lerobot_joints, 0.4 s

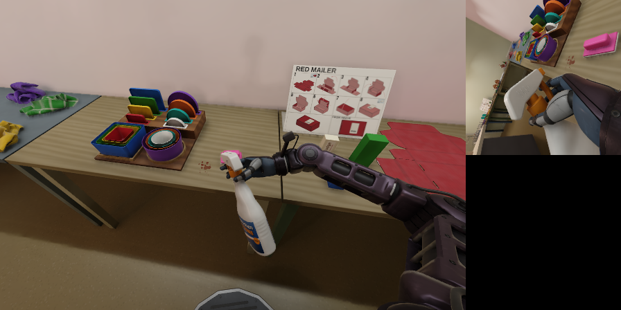R joints 53 59 -63 112 133 -41 46, 409 -40 166, -49 87 0, 76 43 -48, 44, tips 12 12 107, 25 78 107, 4 59 105, -12 41 96, -20 38 85. Torso joints 575. Base. Head -6 45. Camera 132 -11 518, 70 -7 -71, -11 -99 0
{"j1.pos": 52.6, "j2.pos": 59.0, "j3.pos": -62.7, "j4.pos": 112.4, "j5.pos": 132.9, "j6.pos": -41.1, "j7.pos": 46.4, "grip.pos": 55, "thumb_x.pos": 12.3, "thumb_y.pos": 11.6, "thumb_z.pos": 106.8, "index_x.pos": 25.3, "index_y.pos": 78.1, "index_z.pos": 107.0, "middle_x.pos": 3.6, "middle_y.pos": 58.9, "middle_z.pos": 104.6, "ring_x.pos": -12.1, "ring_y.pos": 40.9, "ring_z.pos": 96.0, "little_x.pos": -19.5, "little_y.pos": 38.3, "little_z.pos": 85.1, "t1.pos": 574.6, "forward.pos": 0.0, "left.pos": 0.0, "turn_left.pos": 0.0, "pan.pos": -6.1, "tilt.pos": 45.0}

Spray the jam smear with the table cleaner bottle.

{"j1.pos": 53.4, "j2.pos": 59.2, "j3.pos": -63.3, "j4.pos": 112.5, "j5.pos": 132.6, "j6.pos": -41.5, "j7.pos": 48.0, "grip.pos": 31, "thumb_x.pos": 17.3, "thumb_y.pos": 47.6, "thumb_z.pos": 98.8, "index_x.pos": 20.3, "index_y.pos": 63.1, "index_z.pos": 108.0, "middle_x.pos": 3.6, "middle_y.pos": 44.9, "middle_z.pos": 98.6, "ring_x.pos": -8.3, "ring_y.pos": 32.5, "ring_z.pos": 90.3, "little_x.pos": -14.8, "little_y.pos": 30.4, "little_z.pos": 79.1, "t1.pos": 574.9, "forward.pos": 0.1, "left.pos": 0.0, "turn_left.pos": 0.0, "pan.pos": -6.2, "tilt.pos": 44.9}
